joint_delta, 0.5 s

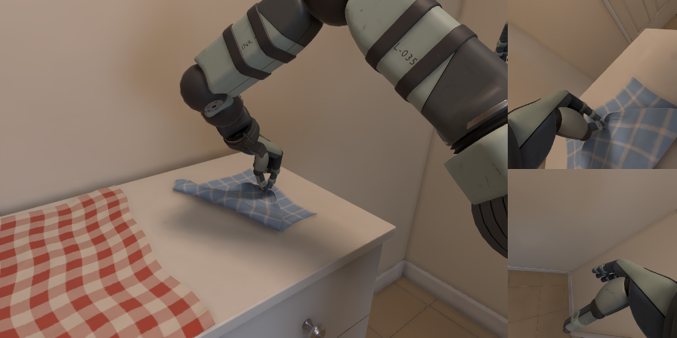R joints 147 -14 50 61 57 -38 -11, 560 50 1210, 0 0 -100, 100 0 0, 81, tips 13 -10 103, 18 89 104, 3 90 105, -11 90 102. L joints 141 33 -58 89 -67 -28 -57, 405 496 986, 0 0 -100, -80 60 0, 0, tips 13 -33 104, 14 -45 105, 6 -38 52, -9 -36 47. Torso joints 733. Camera -224 427 1317, 90 13 -42, 15 -99 1

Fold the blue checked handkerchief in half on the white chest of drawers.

R501500501501500500501500 L480479570496479407395501t501491497i501509496m500500500r500501500
